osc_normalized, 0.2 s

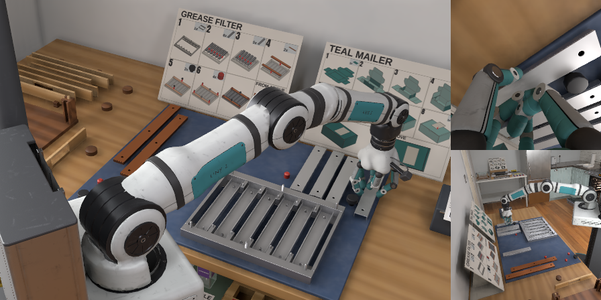R 789 115 828, 0 0 -100, -57 82 0, 35, tips 0 -21 148, -20 7 92, 15 23 148, -14 23 148, 14 4 120. Base. Camera -183 -720 1833, 42 69 -59, 87 -50 4

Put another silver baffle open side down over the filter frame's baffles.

[-0.007, -0.003, 0.119, 0.000, 0.000, 0.000, 0.75, 0.000, 0.000, 0.000, 0.000, 0.000, 0.000, 0.000, 0.000, 0.000, 0.000, 0.000, 0.000, 0.000, 0.000, 0.000, 0.000, 0.000, 0.000]
